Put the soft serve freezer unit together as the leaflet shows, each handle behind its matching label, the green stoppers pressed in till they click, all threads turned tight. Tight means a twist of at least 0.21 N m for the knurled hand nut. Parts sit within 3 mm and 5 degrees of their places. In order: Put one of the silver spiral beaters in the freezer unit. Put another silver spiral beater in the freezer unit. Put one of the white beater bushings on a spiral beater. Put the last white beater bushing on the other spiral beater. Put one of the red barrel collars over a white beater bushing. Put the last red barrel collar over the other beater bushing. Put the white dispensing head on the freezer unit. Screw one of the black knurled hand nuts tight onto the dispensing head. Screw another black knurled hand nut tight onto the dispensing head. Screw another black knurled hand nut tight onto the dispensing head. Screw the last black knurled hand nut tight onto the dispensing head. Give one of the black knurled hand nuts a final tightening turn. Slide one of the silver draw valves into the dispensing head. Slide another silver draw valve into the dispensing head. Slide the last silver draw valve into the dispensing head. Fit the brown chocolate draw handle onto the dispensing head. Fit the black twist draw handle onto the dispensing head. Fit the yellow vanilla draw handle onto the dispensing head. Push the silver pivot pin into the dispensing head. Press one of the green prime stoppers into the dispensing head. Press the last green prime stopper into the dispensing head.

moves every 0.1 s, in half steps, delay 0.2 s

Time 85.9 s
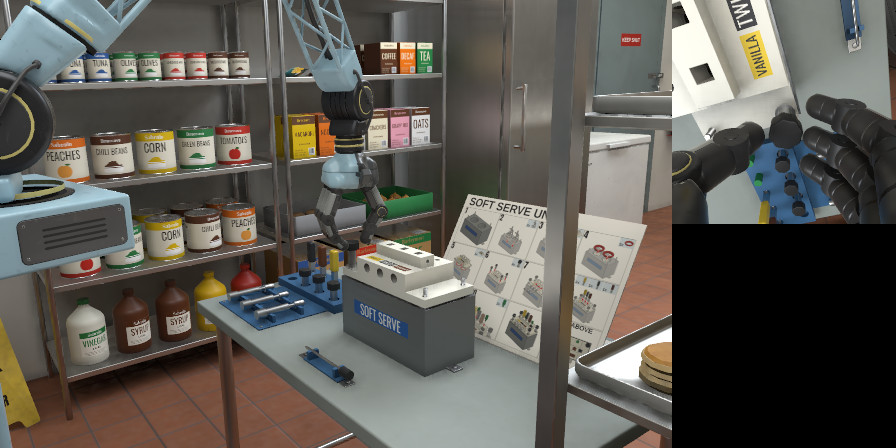C512 R503575549500600500406500465033t500471676i530527678m500527678r470527678e462414490

Rt500504500i500496500m500501500r500496500
Rt500504500i500496500r500496500
R500500500t500507498i500497499m500494499r500497499
Rt500517493i500492497m500487497r500492497
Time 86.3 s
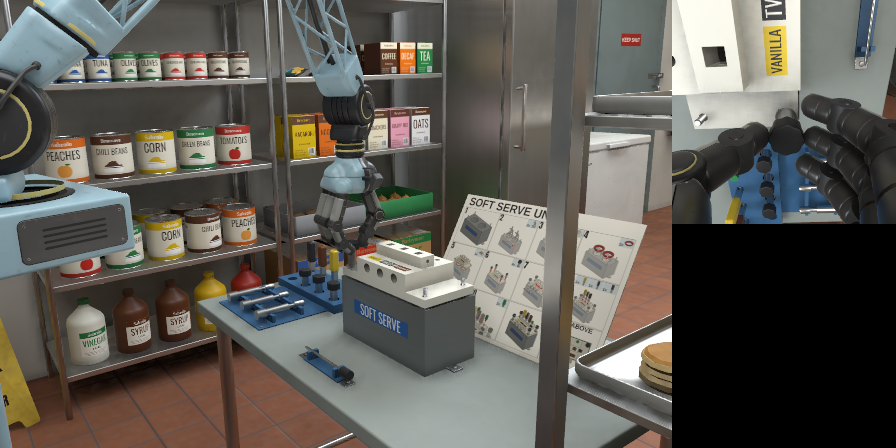C512 R503576549500600501412500452030t500475676i530522678m500528678r470522678e465416488

Rt500526487i500488495m500482494r500488495
R498500499500502500500t500525488m500483495
R498498499500536500500t500524489i500493498m500481494r500493498
R496498499500578500500t500522491i500497500r500497500
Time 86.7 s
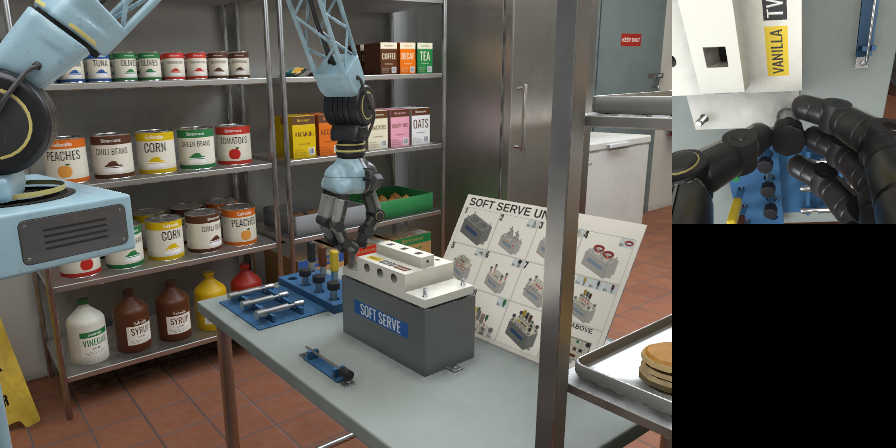C512 R504577549500600501412500452025t500479674i530512674m500527678r470513674e465416488

R496498499498606499500
R494498500498612499500t500520492i500501501m500481495r500501501
R494498500500614500500t500518493i500502501m500482495r500502501e454488553
R493498502501616498500t500515494i500503501m500484496r500503501
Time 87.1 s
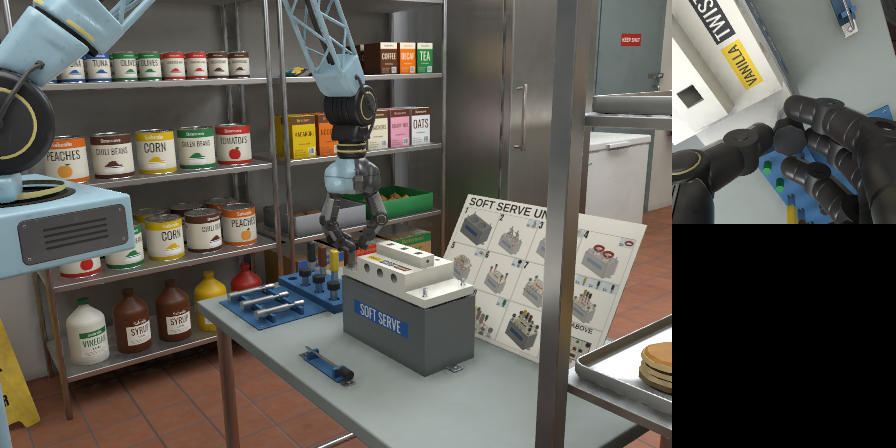C512 R504577549500600500400499505025t500480675i530508673m500528678r470508673e462415492

R494498504501618498500t500514495i500504501m500485496r500504501
R495498507500620500500t500512495m500486496r500504501
R495498507500620500500t500512495i500503501m500487497r500503501
R497498507498618499500m500488497
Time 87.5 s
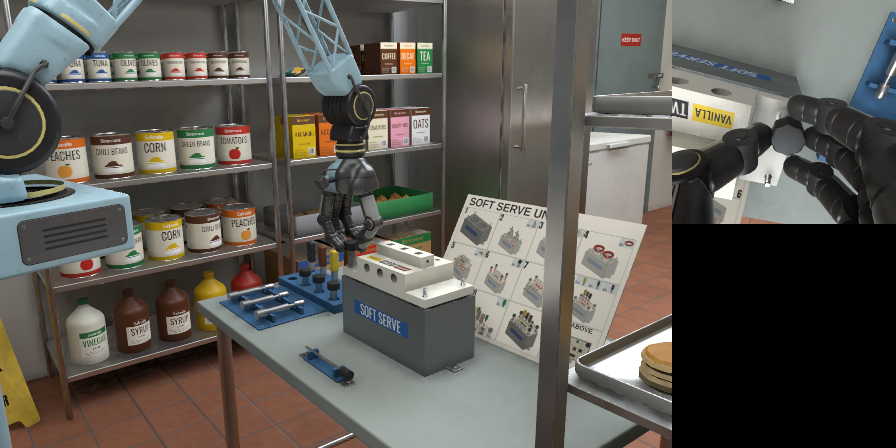C512 R504576548500600501435500576025t500478675i530512675m500527678r470512675e453413502

R497498507498618499500t500514495m500488497
R499500508500620500500t500517494i500499500r500499500
R499500508501618498500m500488497
R501498509501614498500e456510552
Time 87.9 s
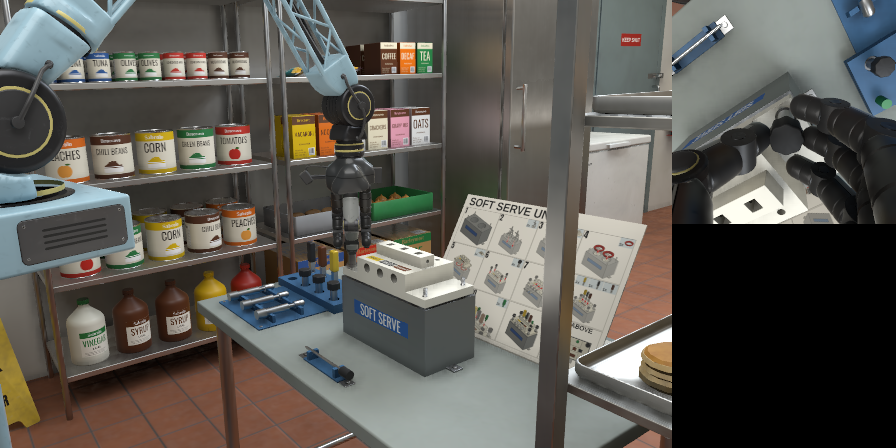C512 R503576548500600500513500599025t500477676i530514675m500525678r470514675e446413512

R501498509500614500500e458514552
R501500509500614500500t500516494e459516550
R503500508500612500500t500515494i500501500m500489496r500501500e462516547
R503498508501610498500t500515495m500490497
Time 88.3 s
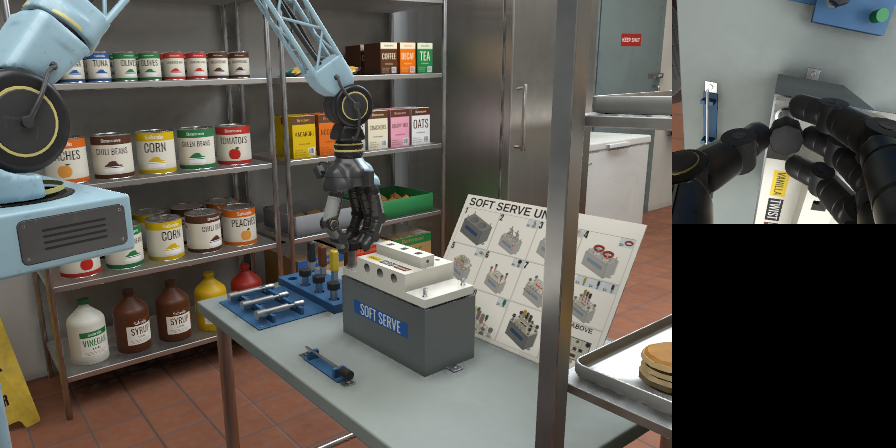C512 R503576548500600499581501558025t500477676i530512675m500525678r470513675e438415521

R503500508501608498500t500514495i500502501
R504498506500608500500t500515495
R504498506500608500500i500501500
R507500505498606499500m500488497
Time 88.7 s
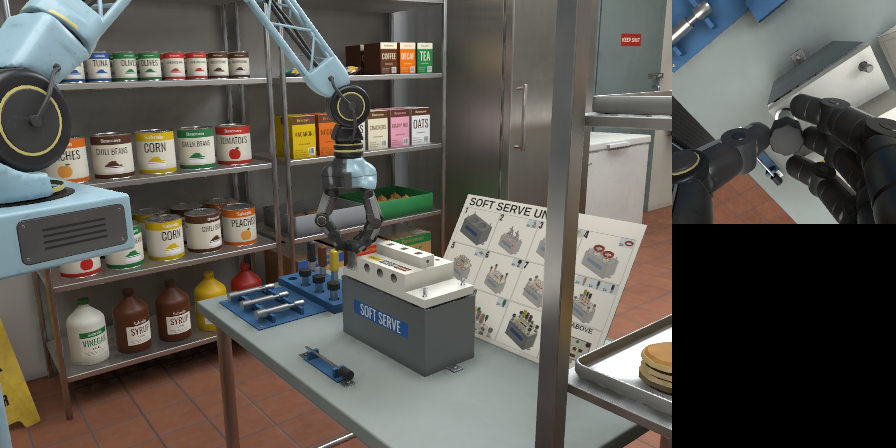C512 R503576548500600500599500485026t500477676i530514676m500526678r470514675e431418530

R505500504498604499500t500513495e462530547
R506498502500604500500
R506500502501604498500
R506500502501602498500i500499500m500487496e465532540
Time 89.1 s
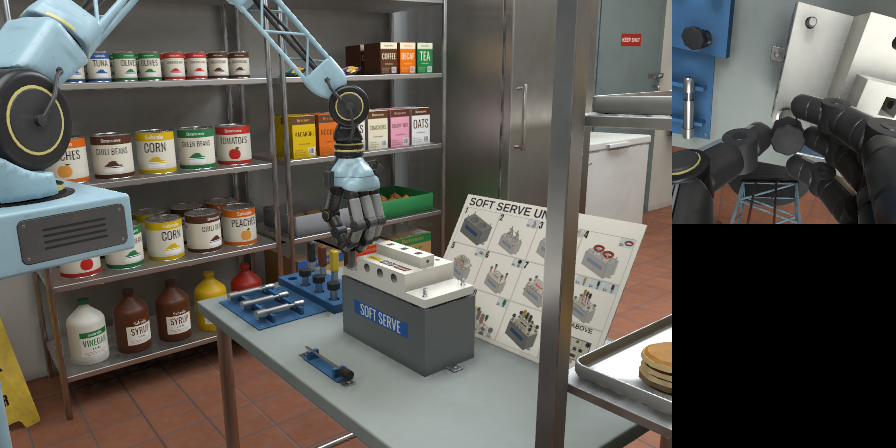C512 R503576549499600499563500422026t500478676i530514675m500527679r470514675e424423539

R504498500500600500500
R504498500500600500500
R503500499500600500500
R501498498500600500500t500512496e472536534
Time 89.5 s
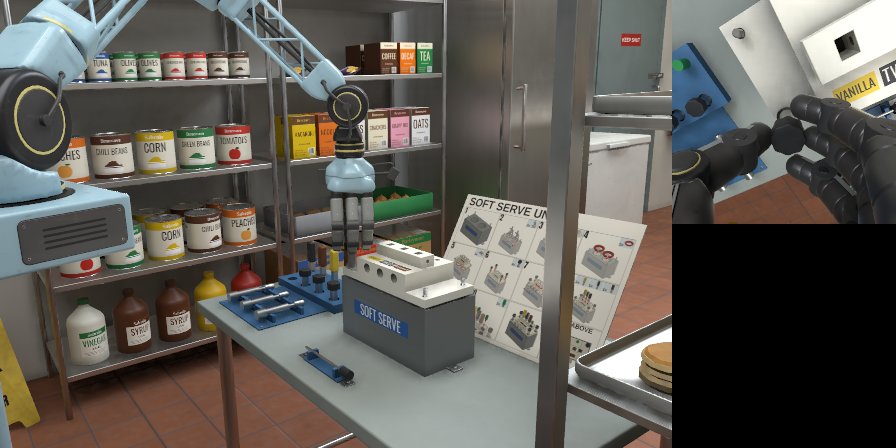C512 R503576549499600500497500400026t500478675i530514675m500527679r470514675e417430547

R501498498500574500500t500506498m500494498
R501496498500536500500t500500499m500500501
R499490497500486500500t500499500i500501500m500501500r500501500
R500482500500440500500i500502500
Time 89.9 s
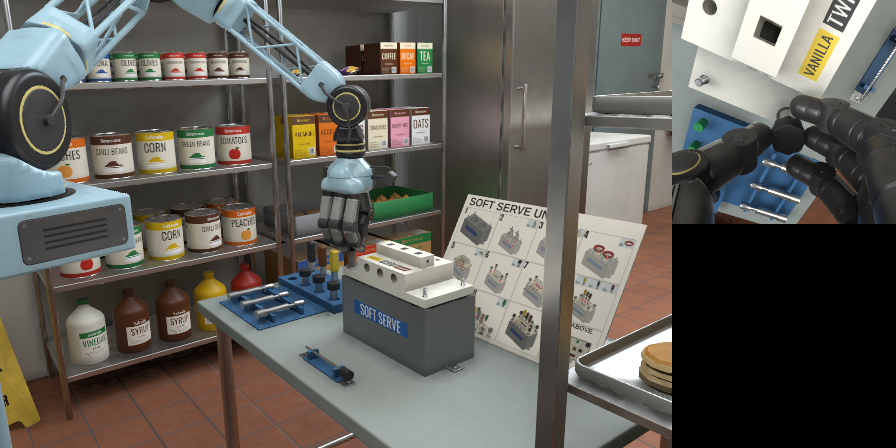C512 R503576549500600500442500419026t500478676i530513675m500527679r470514675e412436553

R500480500500412500500t500499500m500501499r500502500
R501488498500402500500i500503500m500502500r500503500e520462465
R500496500500402500500t500495500i500506501m500505500r500507501e524468466
R500500500500402500500i500509502m500503500r500509502
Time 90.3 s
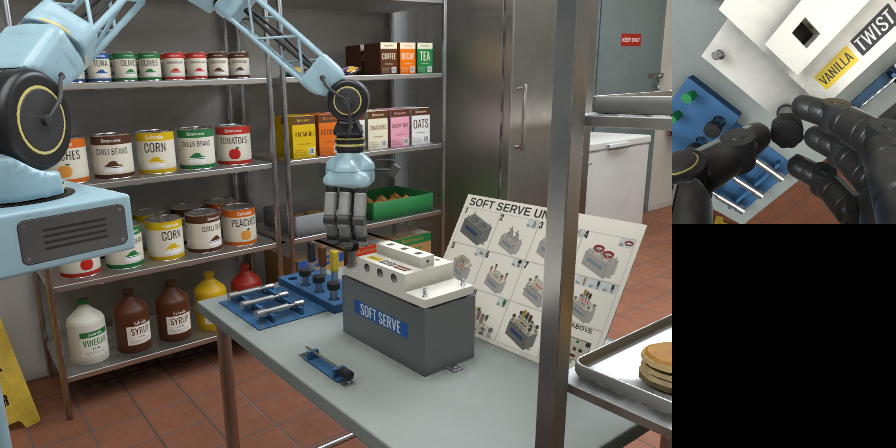C512 R503573549499600500481500402029t500476676i530515675m500529679r470515675e414431549

R500500500500400500500t500496500i500509502m500500499r500509502
R500498500502398501500m500497499e530470462
R500498500502398501500i500504501m500497500r500504501
R500500500500398500500t500499500m500497500
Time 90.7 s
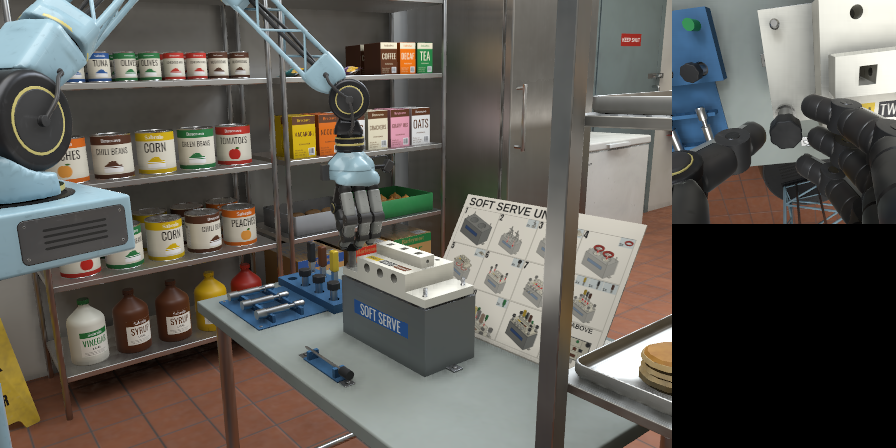C512 R503574549500600499550499413036t500472676i530524677m500531678r470524677e419425542

R501500498500396500500
R500500500500396500500i500501500
R498498499502394501500
R500498500502394501500e531480459
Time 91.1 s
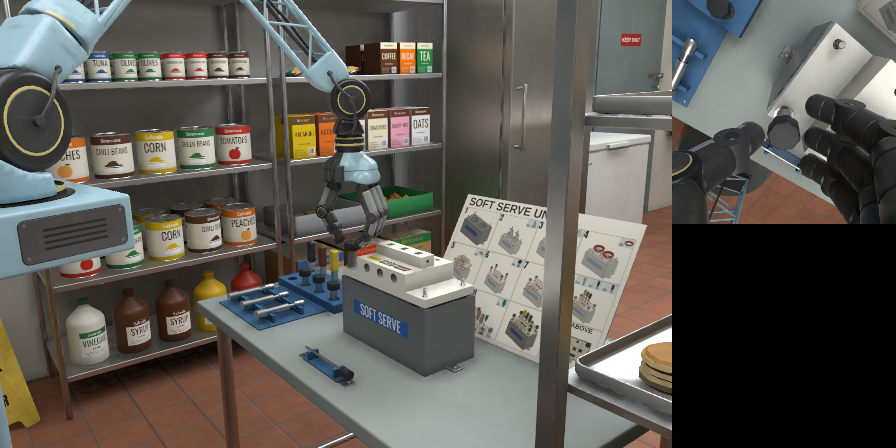C512 R503574549500600499595500470034t500471676i530526678m500528678r470527678e426419534

R501498498500392500500
R500500500500392500500
R500500500500390500500
R503498499502390501500
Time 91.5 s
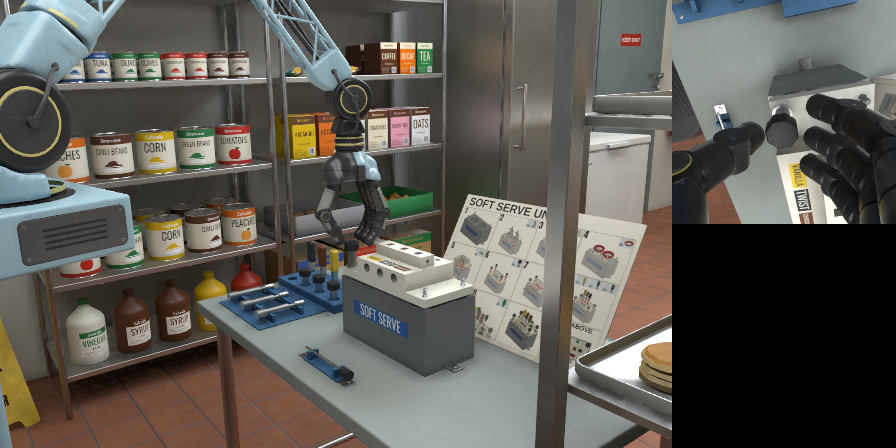C512 R503573549500600499589500545034t500470676i530527678m500528678r470527678e432415525

R501500498500390500500
R500500500500390500500
R500500500500388500500
R500498500500388500500e533494459
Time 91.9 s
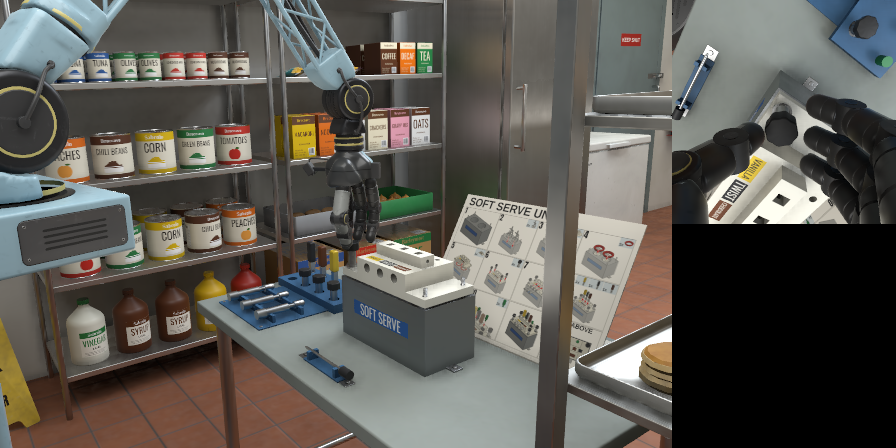C512 R503573549501600500531500595034t500470676i530527678m500528678r470527678e440412516

R501500498500390500500
R500500500500390500500
R501500498499390502500
R501500498499390502500
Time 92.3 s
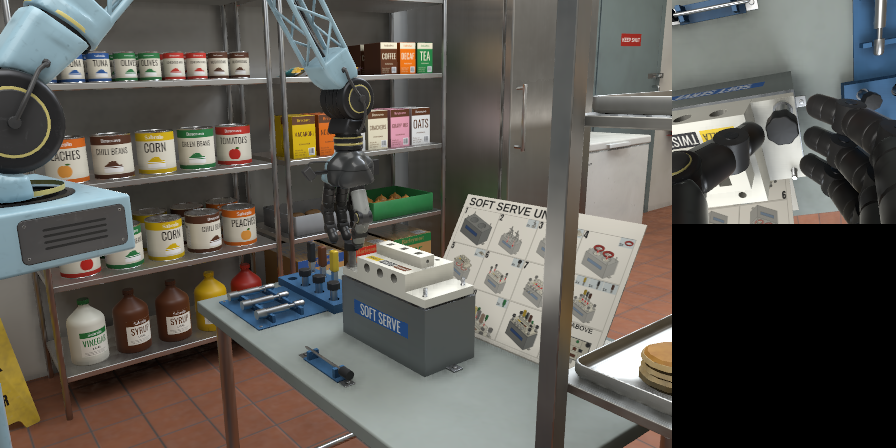C512 R503573549501600500454501589034t500470676i530527678m500528678r470527678e447411507

R500500500502390501500e536504458
R500500500502388501500
R500502500500388500500
R500512500500390500500
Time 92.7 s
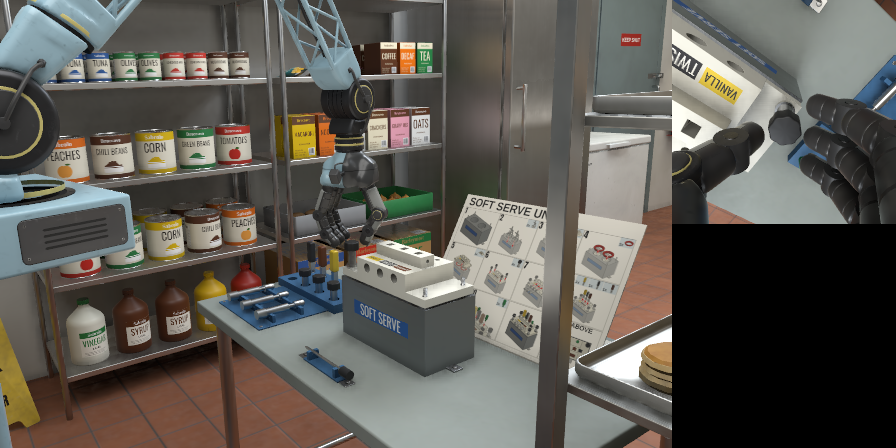C512 R503573549500600501404500529034t500470676i530527678m500528678r470527678e455412498

R500520500500398500500t500502500i500499500m500498500r500499500
R500518500500434500500t500505500i500496500m500495500r500496500
R500508500500474500500
Rt500505500i500496500m500500499r500496500
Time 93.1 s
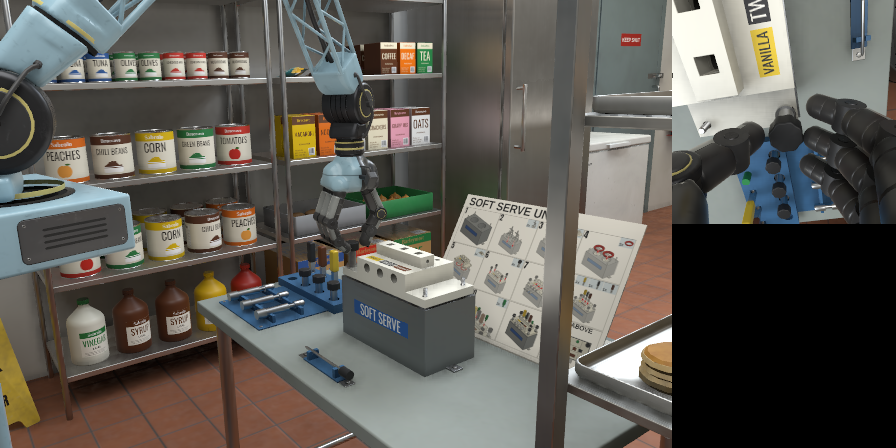C512 R503576549500600500410500456033t500471676i530527678m500527678r470527678e463415490

R500502500t500504500i500496500m500501499r500496500
Rt500505498i500498499m500496499r500498499
Rt500515495i500494498m500488498r500494498
R500500500500508500500t500524489i500489496m500483496r500489496
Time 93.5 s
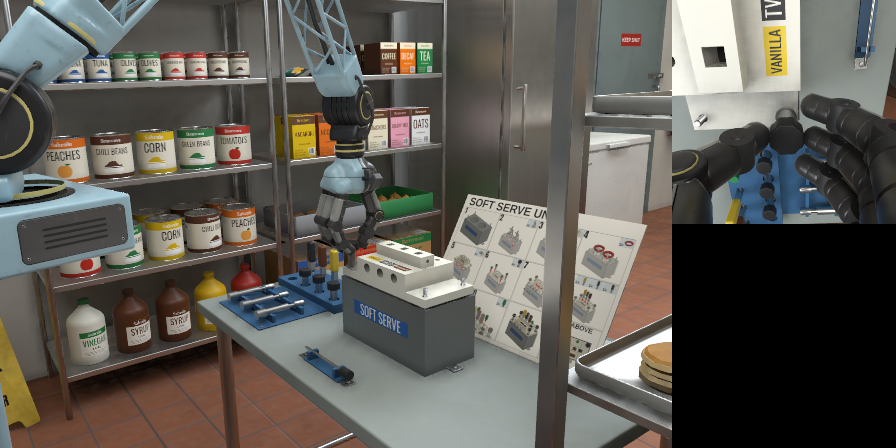C512 R503577549500600500412500452028t500476676i530522678m500527678r470522678e464416489

R500500500500544500500t500526488i500489496m500482495r500489496
R498500499500584500500i500491497m500480494r500491497
R496500499500608500500t500521490i500496499r500496499
R496498500500614500500t500518493i500500501m500481495r500500501e456488547
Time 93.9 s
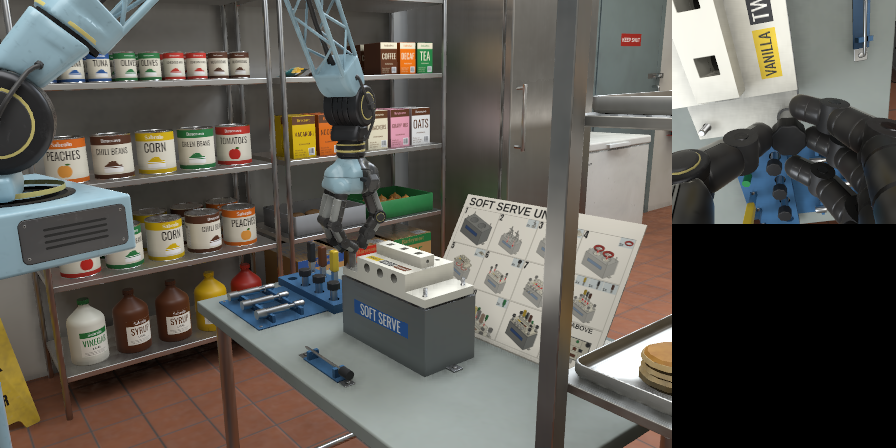C512 R504577549500600500405500470024t500480675i530511674m500527678r470511674e464416491

R495498502501616498500t500516494i500503502m500484496r500503502
R494498504501616498500t500514495i500504502m500485497r500504502
R494500504501618498500t500513495m500487497r500504501
R496500505500618500500t500512496i500503501m500488497r500503501
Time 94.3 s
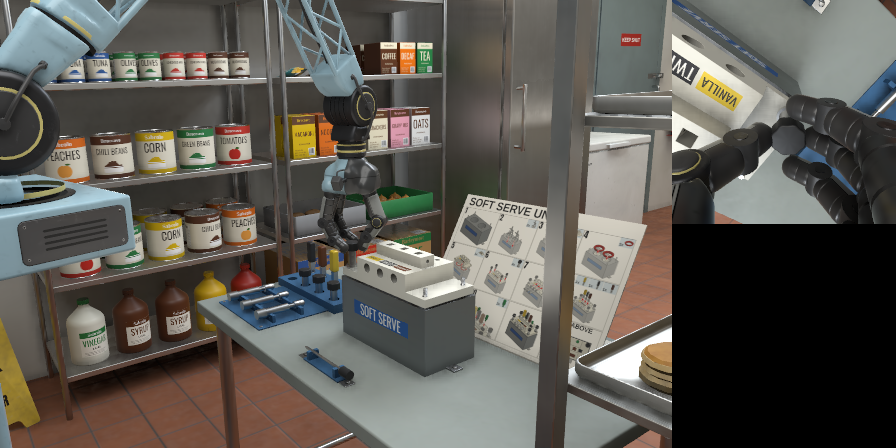C512 R504577548500600500412500548025t500479675i530511675m500527678r470511675e456414499

R497500507498618499500t500510496i500503501m500489497r500503501
R497500507498618499500i500503501m500489497e456504558
R499500508500618500500t500510496e455506555
R500500506500616500500t500513495i500501500
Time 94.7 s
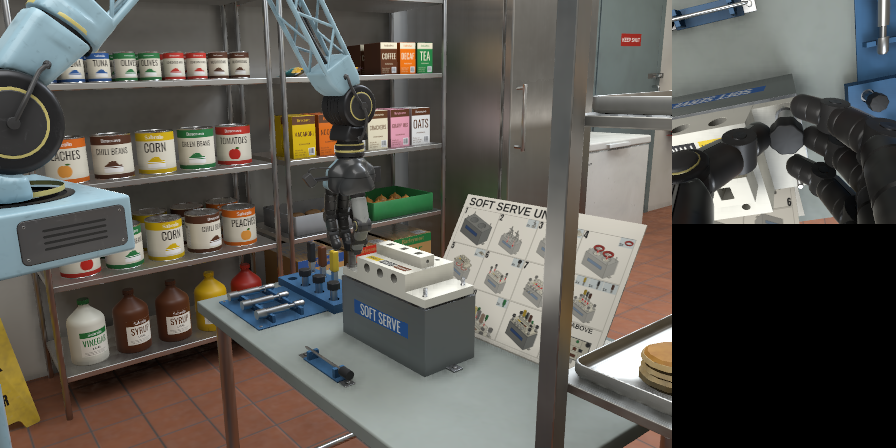C512 R503577548500600500476500597025t500477676i530514676m500526679r470514676e449413508

R500500506500614500500t500515495i500499500m500490497
R502500507501612498500t500517494i500498499m500489497r500499499
R502500507501612498500
R502500507500614500500
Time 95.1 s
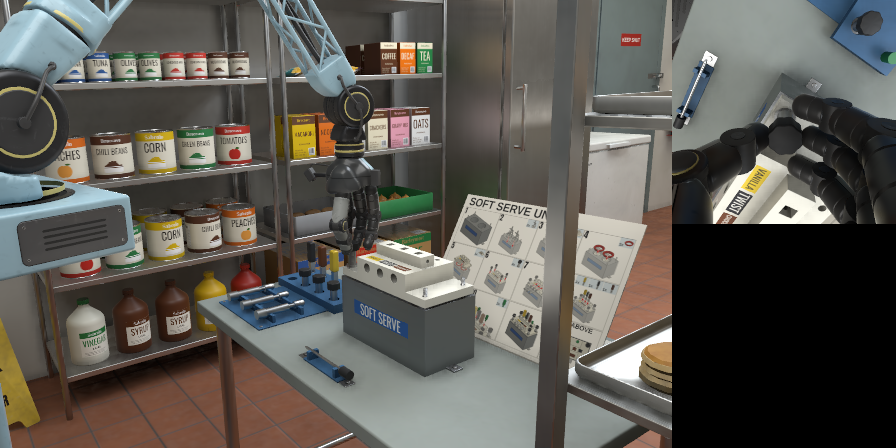C512 R503577548500600500554500584025t500476676i530515676m500525678r470515676e441415518

R503500508500612500500e460520553
R503500508498610499500
R503500508498608499500t500516494
R504500506501608498500
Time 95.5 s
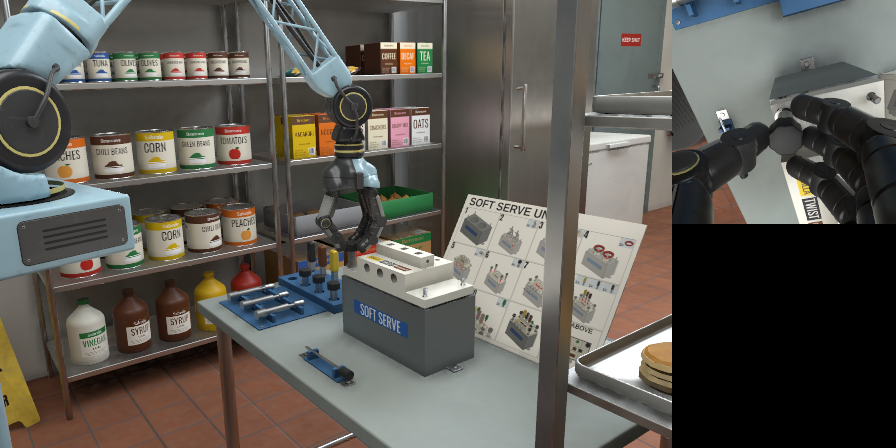C512 R503577548499600500598501521025t500476676i530514675m500525678r470514675e434417527

R505500504501608498500
R505500504500606500500
R505500504500604500500e465532546
R506500502500604500500t500514495
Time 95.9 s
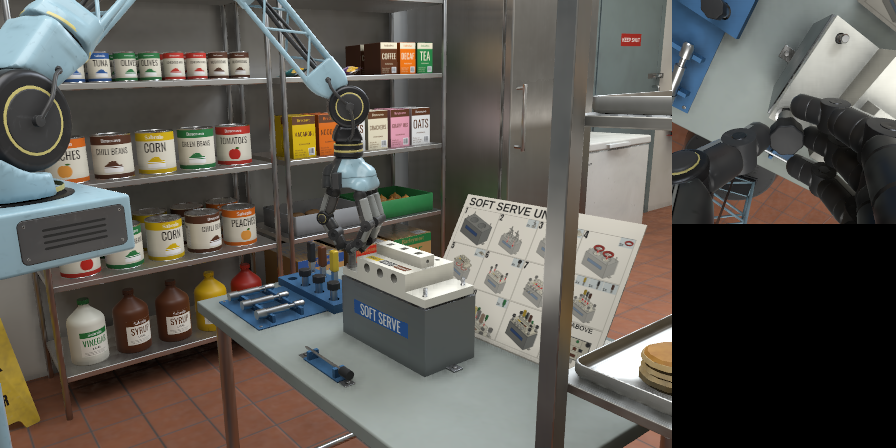C512 R503577549499600499586500448025t500477676i530514675m500526679r470514675e426421536

R504500501500604500500
R504500501500602500500t500512495i500501500m500487496
R504500500500600500500r500501501
R503500499500600500500t500511496e468536537
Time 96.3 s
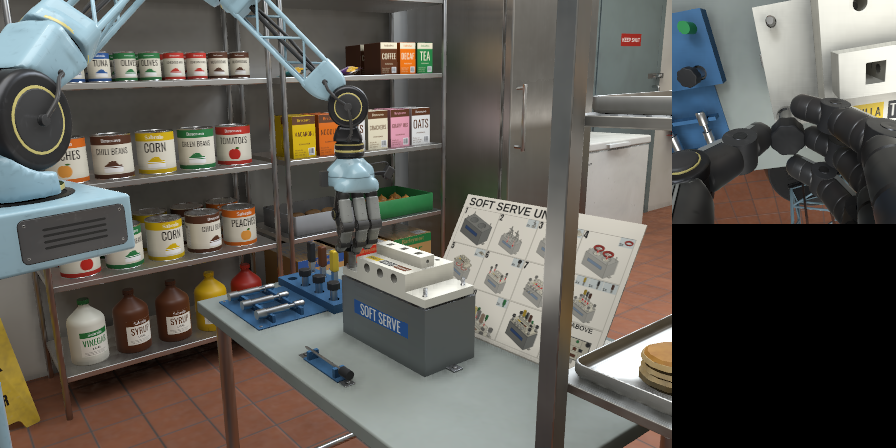C512 R503577549499600500529500404025t500478675i530514675m500527679r470514675e419427544

R503500499500598500500t500512496
R500500500500596500500
R500498500500570500500t500506498m500494499
R498496499500534500500t500500499m500500501
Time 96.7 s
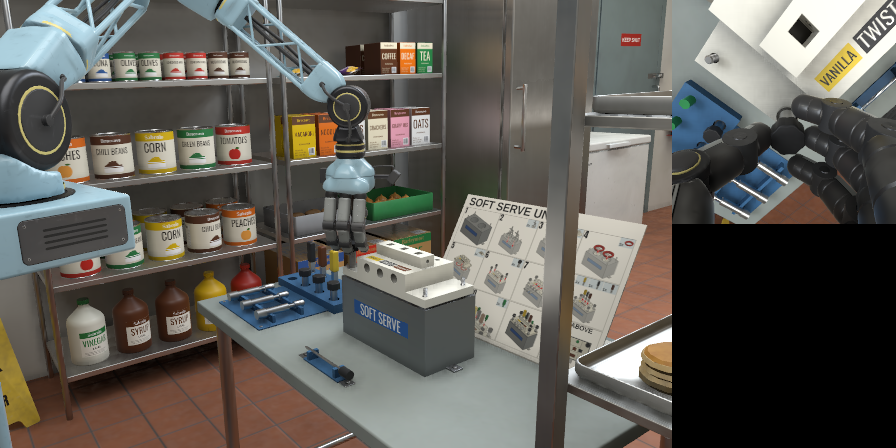C512 R503577549499600500461500408025t500478676i530515675m500527679r470515676e414434551

R498490499500484500500t500499500m500501500
R498484499500438500500i500501500r500501500e508472479
R501482498501410498500t500499500i500502500m500501499r500502500e514462469
R501488498501404498500i500503500m500502500r500503500e522462466
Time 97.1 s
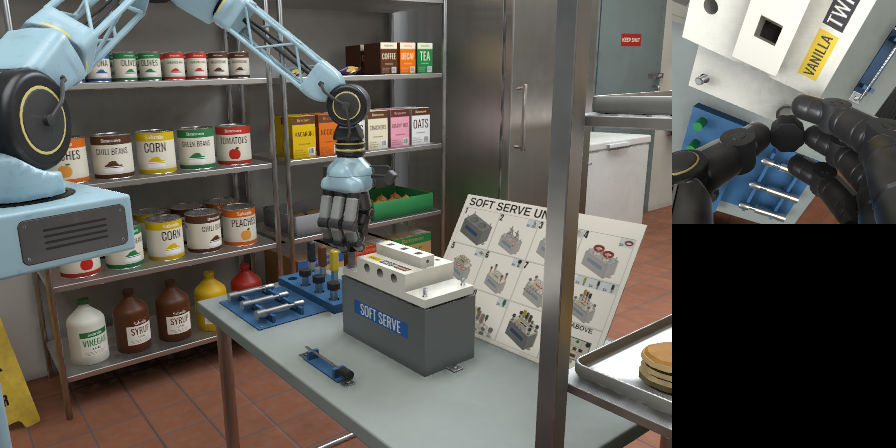C512 R503576549499600500450500414029t500476676i530515675m500528679r470515676e412436553

R500496500500402500500t500495500i500507501m500504500r500506501e526466465
R500498500500402500500t500495500i500508502m500502500r500508501
R500500500500400500500i500508502m500500499r500508501
R500498500500398500500i500506501m500498499r500506501
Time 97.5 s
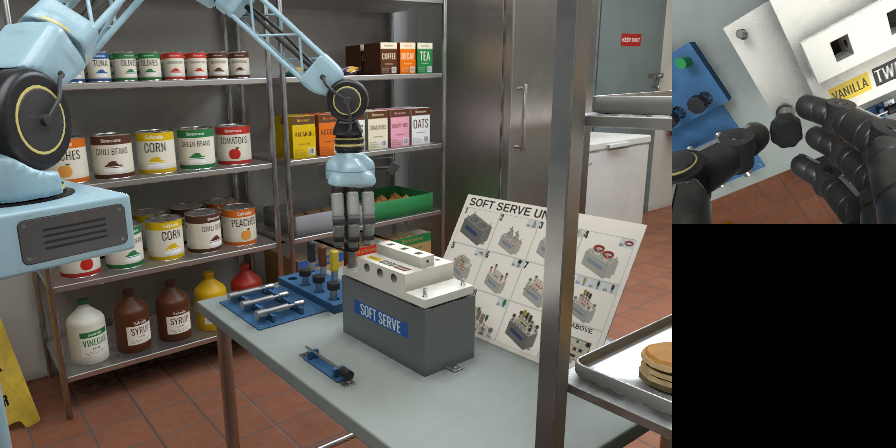C512 R503574549500600500516500401033t500474676i530520676m500531679r470519676e415429547

R500500500500398500500i500504501m500497500r500504501e532474463
R500498500500398500500t500499500m500498500
R500500500500398500500
R500498500502396501500
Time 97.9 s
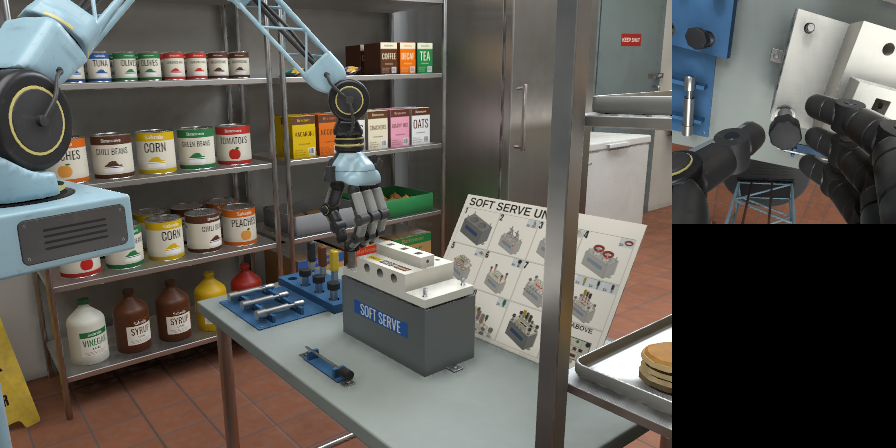C512 R503574549500600499578499437034t500471676i530527678m500529678r470527678e422422539

R501500498500394500500e535480460
R501498498500394500500
R500500500500392500500
R500498500500390500500
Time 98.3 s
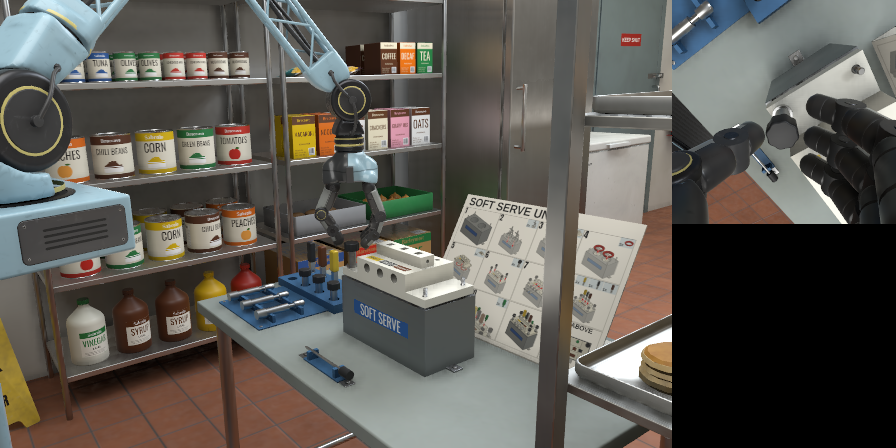C512 R503574549501600499600500507034t500470676i530527678m500528678r470527678e429417530

R501500498500390500500
R500498500499390502500e533488459
R500500500499390502500
R500500500500390500500
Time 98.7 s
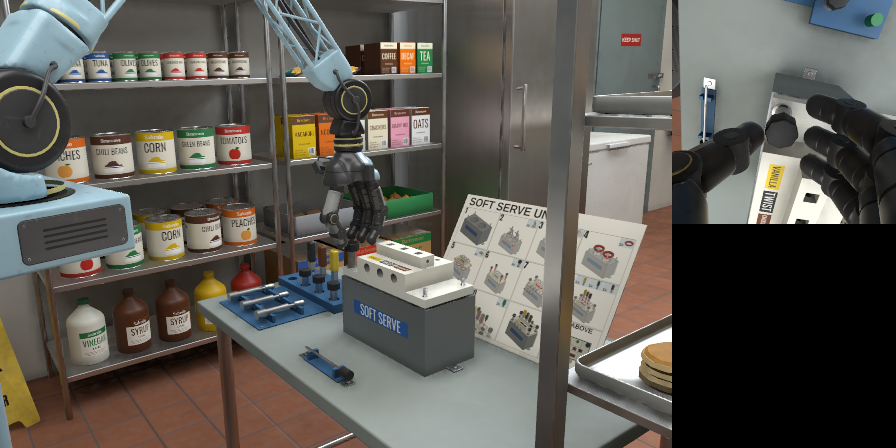C512 R503574549501600500566500576034t500470676i530527678m500528678r470527678e436414521

R501500498502388501500
R501498498502388501500
R501500498500390500500
R500500500500390500500e532498463
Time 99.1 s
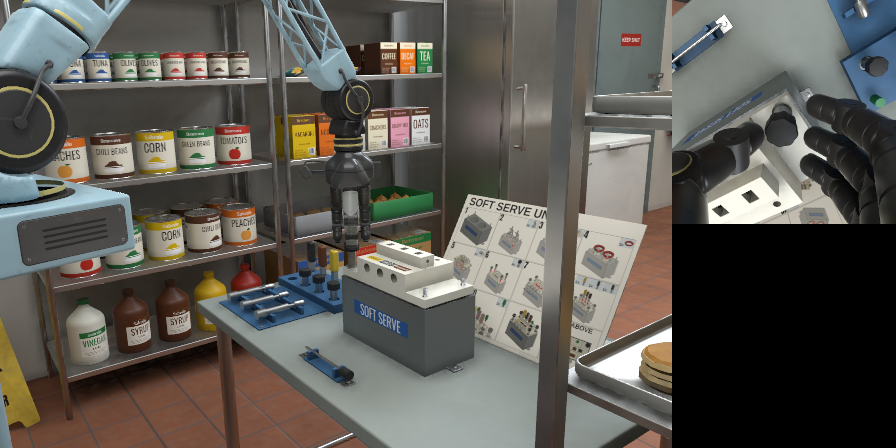C512 R503574549501600500491500600034t500470676i530527678m500528678r470527678e443412512

R500500500500390500500
R500500500500390500500
R501500498500390500500
R500500500500388500500
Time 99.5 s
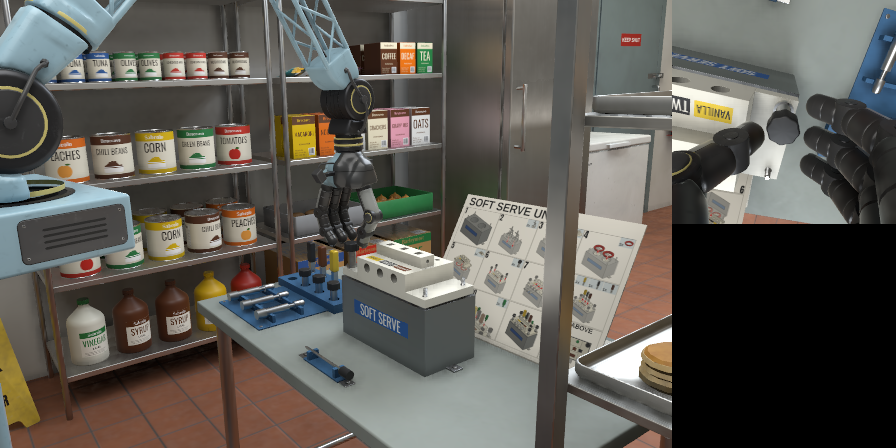C512 R503574549501600500423500564034t500470676i530527678m500528678r470527678e450411504

R500502500499388502500
R500512500499388502500e541516462
R502520501500396500500t500502500i500498500m500497500r500498500e540520468
R500518500502434501500t500505500i500495500m500495500r500495500e529516481
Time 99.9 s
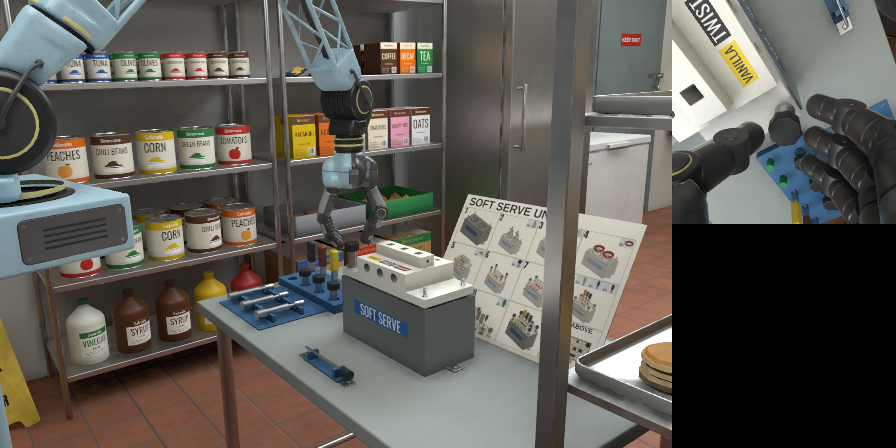C512 R503574549500600500401500489034t500470676i530527678m500528678r470527678e458413495

R500508500m500495500e512506492
Rt500505500i500495500m500500499r500495500e503502499
Rt500501500i500500499m500498499r500501500
Rt500511496i500495498m500492498r500496498
